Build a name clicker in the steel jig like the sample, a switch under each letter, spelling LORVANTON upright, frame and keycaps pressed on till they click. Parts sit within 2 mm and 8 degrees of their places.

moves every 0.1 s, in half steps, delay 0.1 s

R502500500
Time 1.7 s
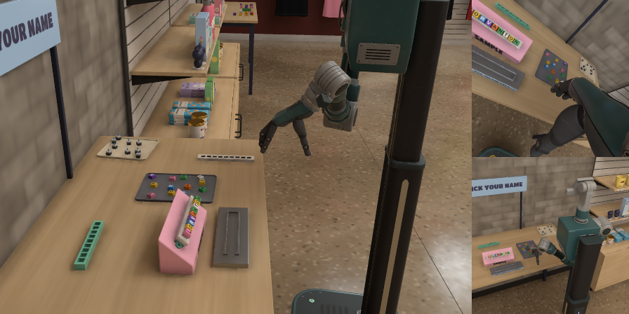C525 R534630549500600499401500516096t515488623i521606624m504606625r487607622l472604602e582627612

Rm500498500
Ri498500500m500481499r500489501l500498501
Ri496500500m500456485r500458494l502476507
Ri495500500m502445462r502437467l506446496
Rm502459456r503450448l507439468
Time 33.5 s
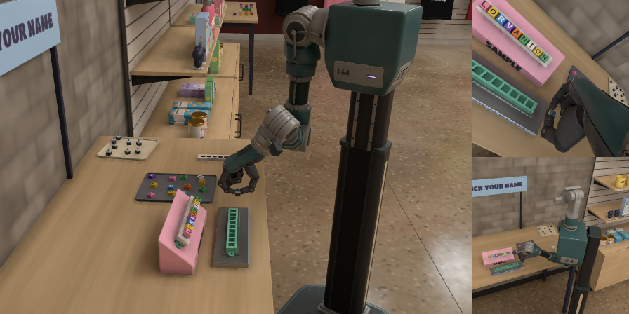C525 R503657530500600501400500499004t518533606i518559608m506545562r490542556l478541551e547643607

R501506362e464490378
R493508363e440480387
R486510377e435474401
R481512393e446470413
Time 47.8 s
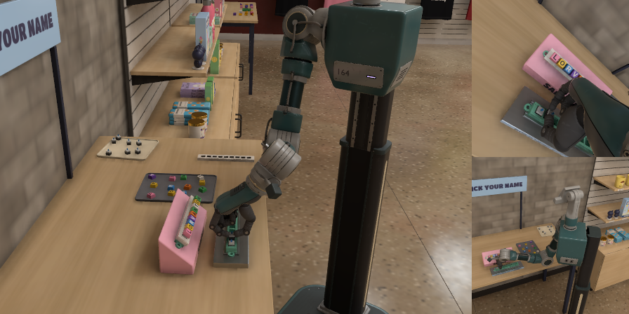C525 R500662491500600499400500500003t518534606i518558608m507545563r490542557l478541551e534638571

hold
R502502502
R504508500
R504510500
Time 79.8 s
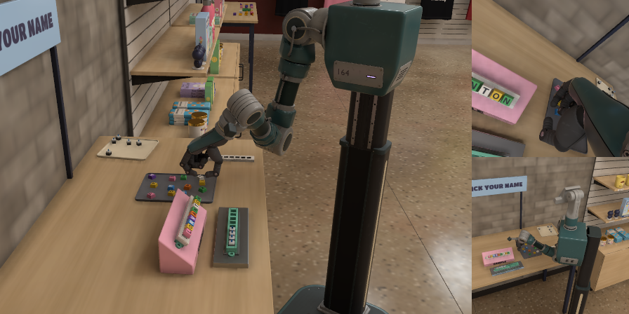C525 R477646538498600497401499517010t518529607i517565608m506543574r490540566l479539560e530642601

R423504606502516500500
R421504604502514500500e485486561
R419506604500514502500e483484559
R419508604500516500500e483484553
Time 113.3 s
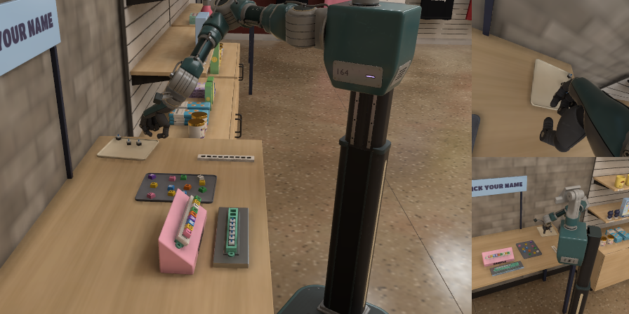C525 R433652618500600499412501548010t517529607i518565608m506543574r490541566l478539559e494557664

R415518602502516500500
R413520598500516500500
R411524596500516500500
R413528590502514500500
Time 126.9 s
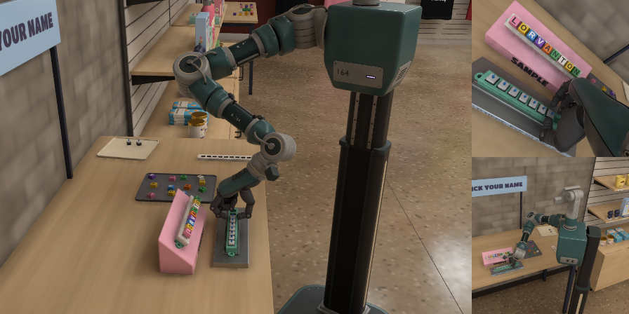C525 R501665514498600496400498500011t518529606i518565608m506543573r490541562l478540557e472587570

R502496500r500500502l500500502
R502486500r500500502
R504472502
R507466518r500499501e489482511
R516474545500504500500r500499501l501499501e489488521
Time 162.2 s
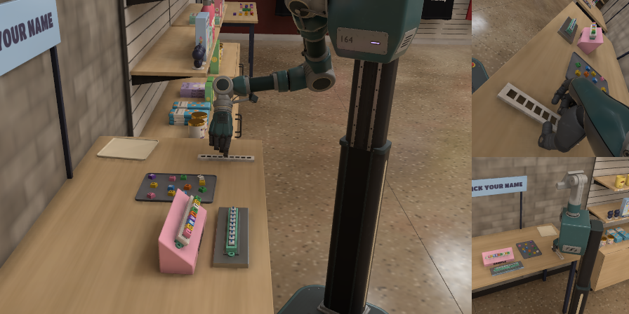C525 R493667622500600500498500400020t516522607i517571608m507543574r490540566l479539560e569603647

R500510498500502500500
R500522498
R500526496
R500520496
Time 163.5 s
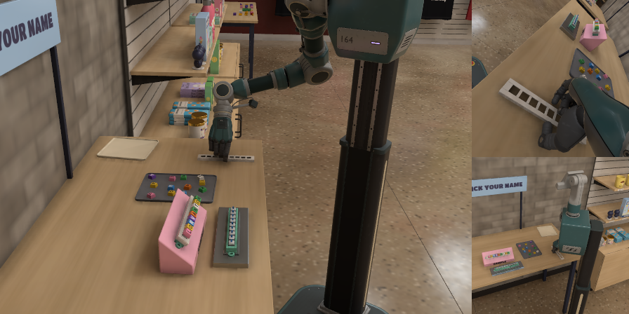C525 R493672622500600501497500400020t516522607i517571608m507543574r490540566l479539560e566599653

Re459434566
Rt501504500i500496500e459442554
R502500498t501505500i500495500
R502500498500502500500i501495500
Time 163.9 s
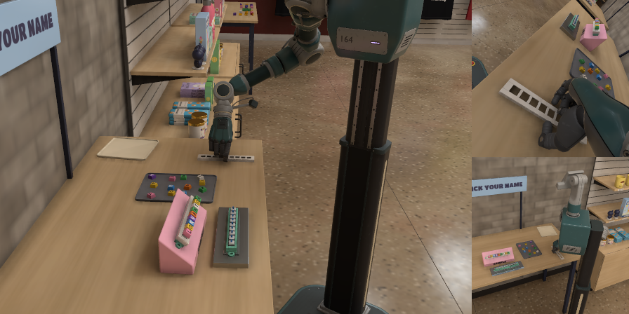C525 R493672622500600500497500400017t517524607i517569608m507543574r490540566l479539560e559587666

Ri501495500
Rt500500499i501497499
Rt500505497i501494497m500500497r500500497l500500498
Rt500510496i501491495
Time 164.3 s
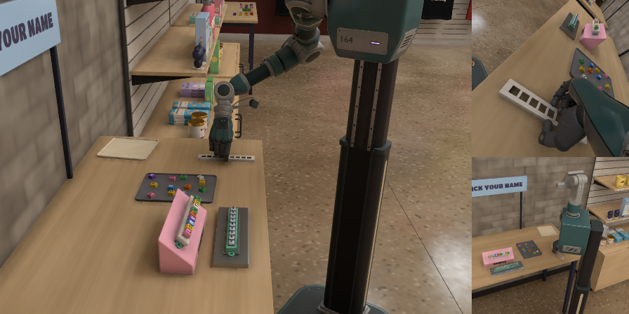C525 R493672622500600500496500400015t517525607i518566608m507543574r490540566l479539559e559586667

Rt501510496m500500497r500500497l501500497
Rt501511496i502488495m500500497r500500497
Rm500500497r500500497l501501497
R500492498m500500497r500500497e492488510
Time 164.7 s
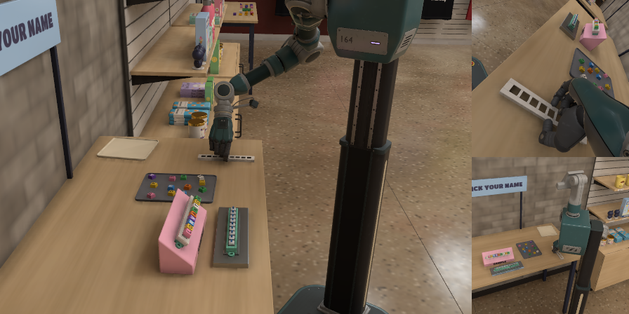C525 R493672622500600500496500400014t517526607i517566608m507543570r490540562l479539556e559586667

R500472498m500500497r500500497l500500498e489470521
R502452490m500500497r500501497l500500498
R504450464500510500500
R505458432500524500500m500500497r500501498l500501498
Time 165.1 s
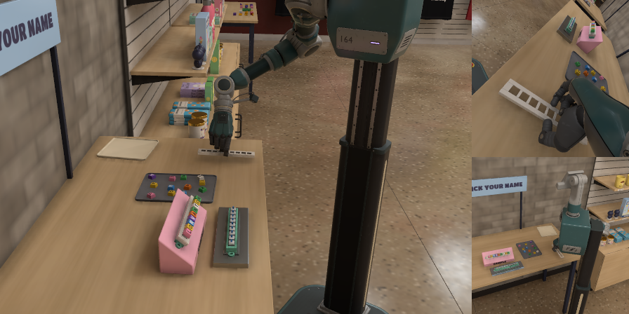C525 R493665621500600500496500400014t517526607i518566608m507543566r490540559l479540553e558581670

R507468398500538500500
R508472374500546500500e532546464
R509476362500550500500m500501499r499501499l500501499e545574436
R509478360500552500500e548588414
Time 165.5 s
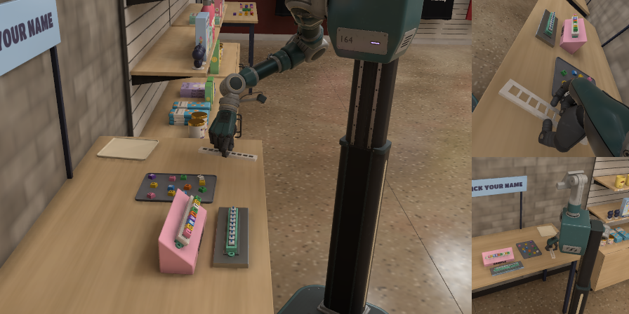C525 R494659601500600501470501405014t518526607i518566608m507543564r490541557l479541552e563584668

R509480362500552500500e532582411
R507482362500552500500t501512495m500501499r500502499e516576413
R507486364500552500500e503572408
R507488364500552502500e497570398
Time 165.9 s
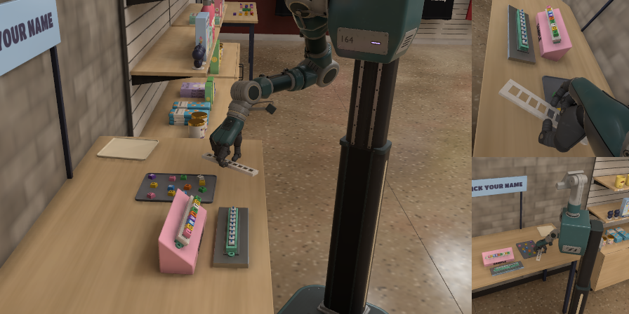C525 R496655574501600500439500421015t518526607i518566608m507545563r490542556l478542551e570600650

R507488364502554502500e489566389
R507488364502554502500e476562383
R507492364500552500500e460554382
R509496364500552500500e446546381
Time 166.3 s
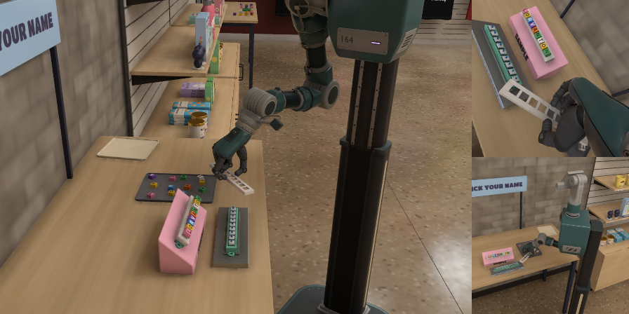C525 R498653547501600500415500448015t518526607i518566608m507545562r490543556l478542551e568614628

R507496364500552502500e432536376
R507498368502552502500e424526374
R506504378500548502500e424514378
R507510396500542500500e431502392
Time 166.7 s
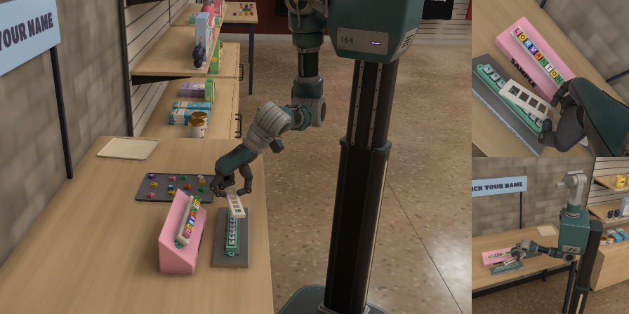C525 R499653520500600500402500481015t518526607i518566608m507545562r490543556l478542551e556622604

R506516424500530500500e446496421
R504518452500520500500e462494450
R505512480e481496477
R504504494
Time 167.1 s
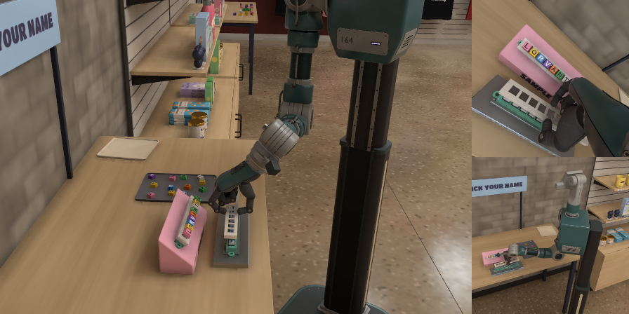C525 R500656505500600500400500500015t518526607i518566608m507545562r490543556l478542551e545621587

hold
hold
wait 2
R502498502
R502498504
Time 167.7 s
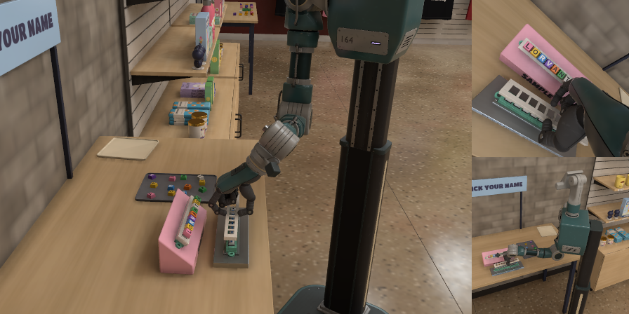C525 R500657505500600500400500500015t518526607i518566608m507545562r490543556l478542551e544621586

hold
R504500502
hold
hold
hold
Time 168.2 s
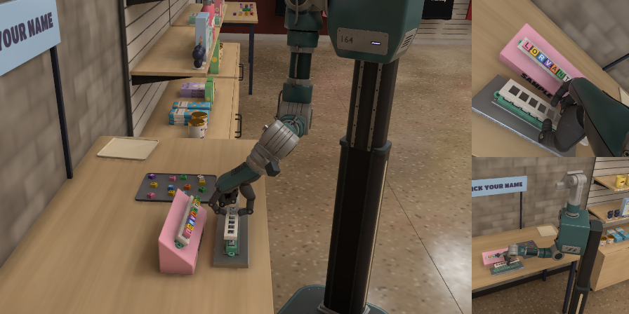C525 R500657506500600500400500500015t518526607i518566608m507545562r490543556l478542551e544621587

R502502500498500498500
R500506502496500494500e486500507
R500508502494500492500e477500511
R498508502495498490500e473500513
R500508500493498490500e477500511
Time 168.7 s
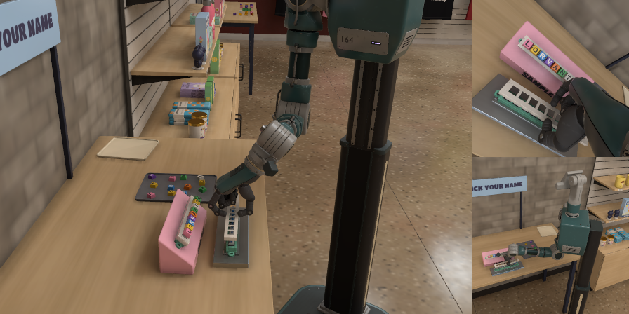C525 R500658506503600498400503500015t518526607i518566608m507545562r490543556l478542551e542621588

R500508500495498490500e477500511
R502510500496498492500e480498509
R502510500498500496500e480498507
R502510502e480498507
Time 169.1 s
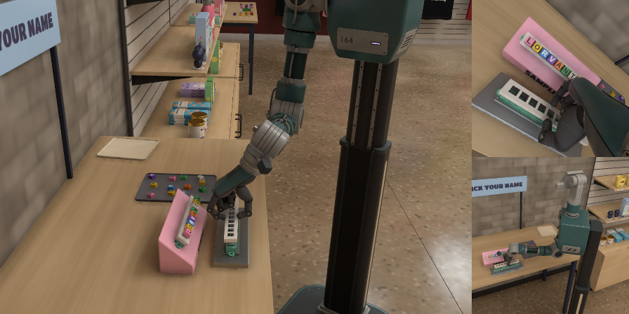C525 R500660505510599494401510498015t518526607i518566608m507545562r490543556l478542551e538621590

R502510502e480498507
R502512502e480498505
R502512500e480498505
R502510500e480496505
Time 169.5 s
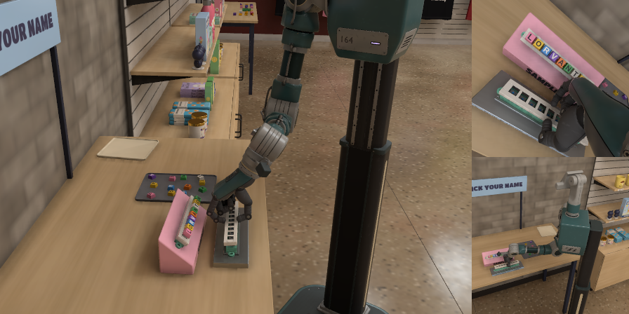C525 R500662505511599494401511499015t518526607i518566608m507545562r490543556l478542551e534621591

R502510500e482496503
R502510500e482496503
R502510502e482496503
R502498500e500500500
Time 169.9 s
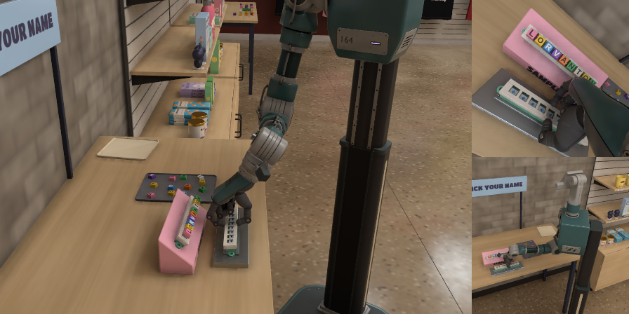C525 R500664505511599494401511499015t518526607i518566608m507545562r490543556l478542551e530620592

hold
hold
hold
hold
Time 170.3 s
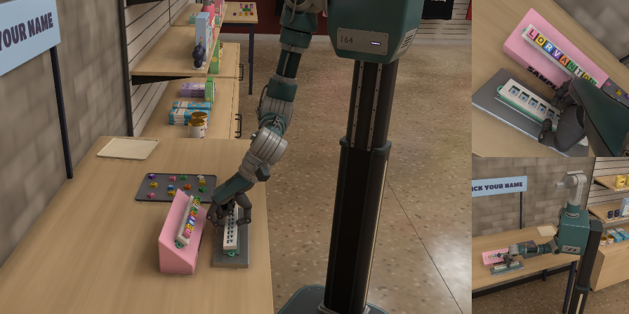C525 R500664505511599494401511499015t518526607i518566608m507545562r490543556l478542551e530620592

hold
R504502502
R506502502e488498503
R508502502500500502500e480496505
R508502502500500504500e478496505
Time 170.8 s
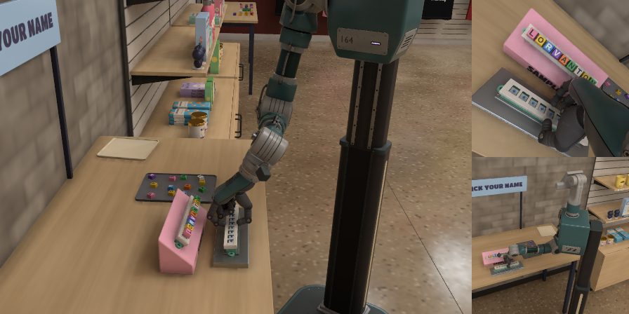C525 R500664505511599494401511499015t518526607i518566608m507545562r490543556l478542551e530620592

R506502500500500508500e484496503
R506502500500500510500e486496501
R502504500502500510500e490496502
R502504500502500508500
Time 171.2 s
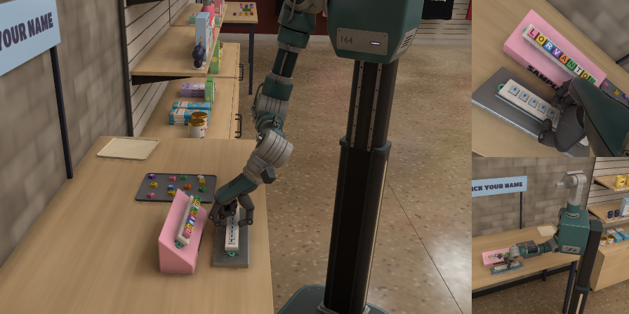C525 R501665505505600494400505499015t518526607i518566608m507545562r490543556l478542551e526619593

R502502500500500506500t499511495
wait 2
R502506502t499514494i502486494m500500501
R502510502t501520490i504480489
R502514502t501522489i504479488
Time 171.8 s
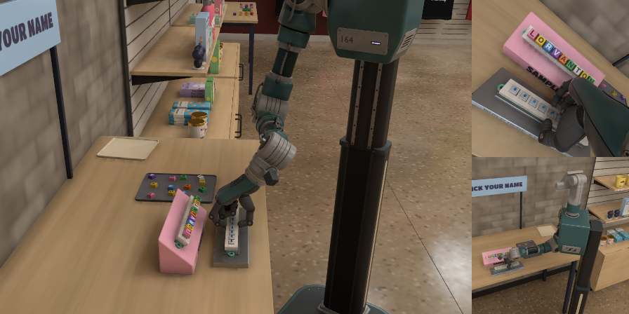C525 R500665505502600494400502499015t518526607i517566608m507545562r490543556l478542551e526619593

R502518502
R502522502
R502526500
R502526500
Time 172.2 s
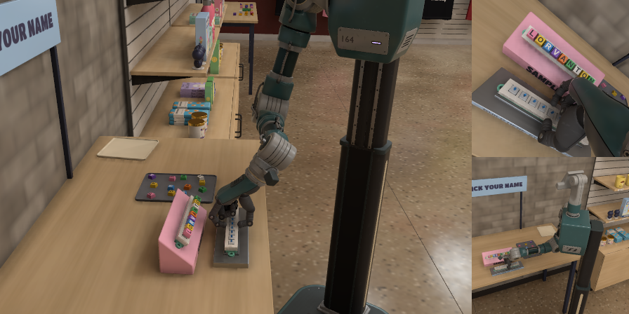C525 R500665506501600493400501499015t519526606i519566608m507545563r490543556l478542551e526619593

Rt501521491
hold
hold
R500516500t500511496i501488495
R500508500t499500500i500499500
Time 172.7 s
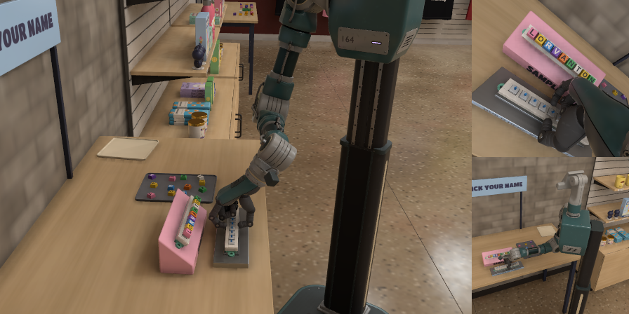C525 R500666505501600493400501499015t519526606i519566607m507545563r490543556l478542551e526619593

R500504500t500499500i500501500
R500498500t500498500i500502500
R502494502t500498500
R502490502
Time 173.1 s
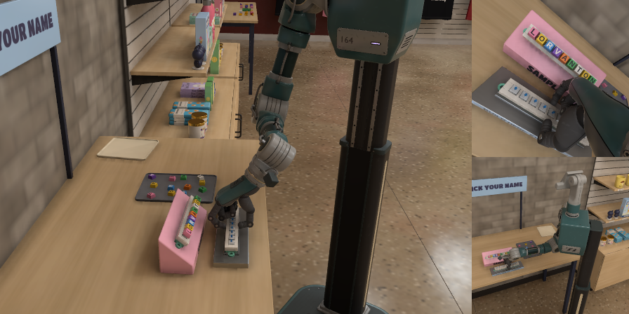C525 R500666505502600494400502499017t519525606i519568607m507545563r490543556l478542551e526619593

R502480502i500501500
R506466504t499501500i499501500m500499505r500499502l500499501
R519466527500498500500m500498507r500498506l501498505
R529478558502494500500i499501500m500498508r500498504l500499504e497500558
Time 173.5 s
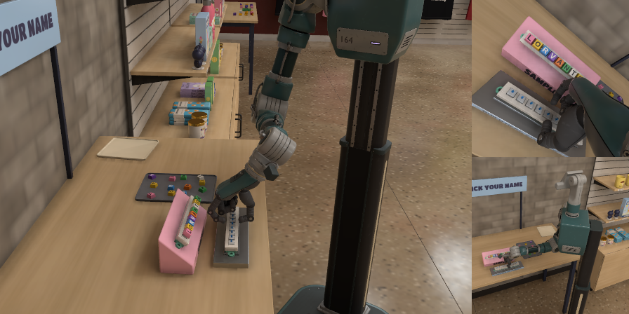C525 R500661506502600494400502499018t518524606i518569607m507544566r490542557l478541552e526619593

R527484595502484500500i499500500m500500506r500499506l500499503e485492603
R512480619502472500500t499500501r500499505l501498503e465476638
R482480627502458500500e436448659
R450482622502446500500m500500501l501499502e408412662
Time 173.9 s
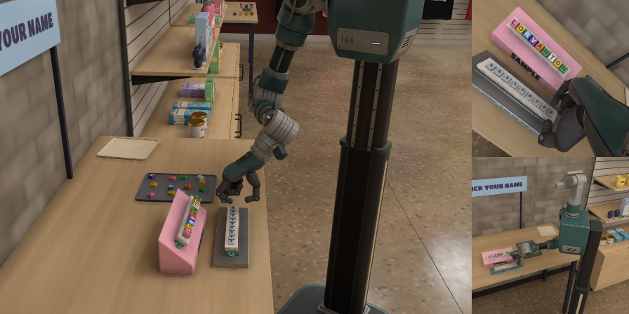C525 R504657525503600495401502485017t517525606i517569607m507544573r490540564l479538557e523617611

R421484606502438502500r500500501e386374651
R405484593502434502500l500501501e376342628
R394486581502432502500
R386490571502430500500l500501501
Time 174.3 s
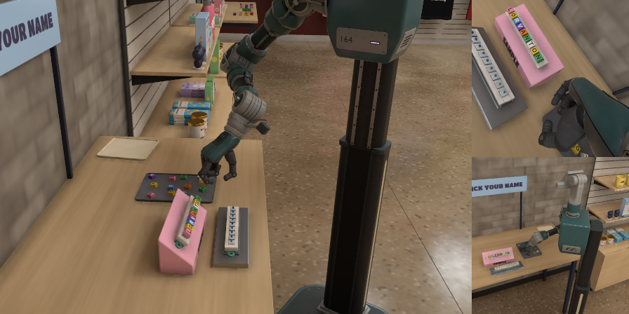C525 R488654547502600497416501445017t517525607i517569607m507543574r490540566l479538558e502595641

R381492562502432500500
R383492554500436502500l500500501
R412494538500454502500
R449496520500474502500
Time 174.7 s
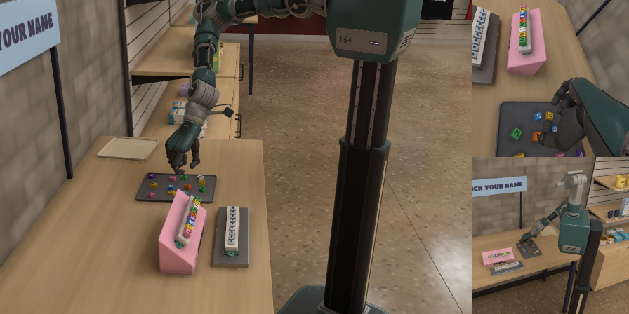C525 R465653559502600500450501414017t517525607i517569607m507543574r490540566l479539559e482559647

R476498509500486500500
R480498509500490500500
R479498511500490502500
R480500509500490502500
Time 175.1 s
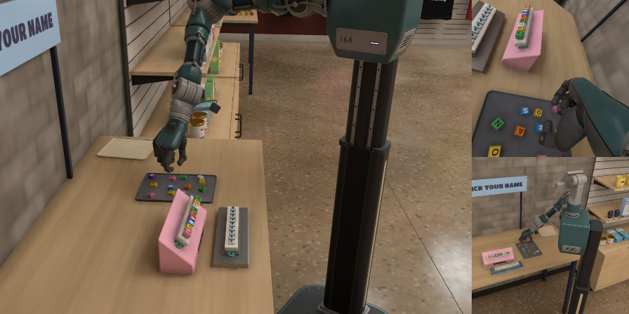C525 R459653560502600500459501409017t517525607i517569607m507543574r490540566l479539560e477550644

R480500509500488500500
R480500509500488500500
R481498511500488500500
R483498513500488500500
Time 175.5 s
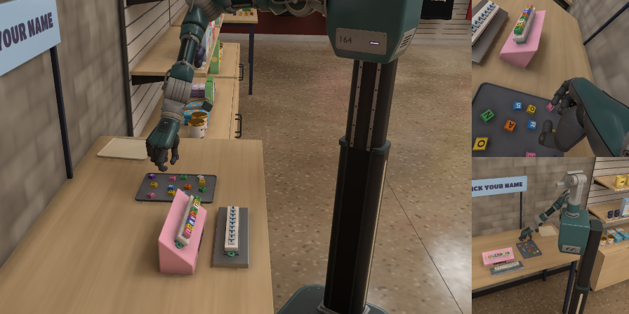C525 R454653562502600500467501406017t517525607i517569607m507543574r490540566l479539560e476548643

R481498511500490502500
R480500509500488502500
R480500507500486502500e498504496
R478500507500486502500e498506496
